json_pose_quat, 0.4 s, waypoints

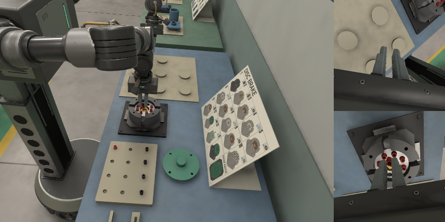R 465 -99 123, 0 0 -100, -100 -5 0, 10. L 450 228 187, 2 -44 -90, -69 -66 30, 12. Base. Camera 583 -790 769, -2 72 -70, 99 9 6
{"right": {"position": [0.465, -0.099, 0.123], "rotation": [0.003, 0.724, -0.690, -0.001], "gripper": 0.010}, "left": {"position": [0.450, 0.228, 0.187], "rotation": [0.204, 0.906, -0.359, 0.092], "gripper": 0.012}, "base": [0.000, 0.000, 0.000]}

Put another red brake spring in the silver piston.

{"right": {"position": [0.475, -0.036, 0.113], "rotation": [-0.001, 0.724, -0.690, 0.002], "gripper": 0.006}, "left": {"position": [0.450, 0.228, 0.186], "rotation": [0.205, 0.905, -0.362, 0.093]}, "base": [0.000, 0.000, 0.001]}
